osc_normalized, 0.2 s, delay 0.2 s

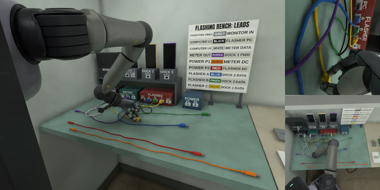R 349 -328 13, -45 -46 -77, 72 -70 0, 2, tips 12 29 104, 15 51 106, 5 37 58, -8 34 52. Base. Camera -330 -268 362, 94 -13 -33, -16 -99 -5

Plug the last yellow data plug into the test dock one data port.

[0.001, -0.003, 0.056, 0.000, 0.000, 0.000, 0.99, 0.000, -0.059, 0.026, -0.012, 0.056, 0.035, 0.000, 0.000, -0.010, 0.000, 0.000, -0.006, 0.000, 0.000, 0.000]
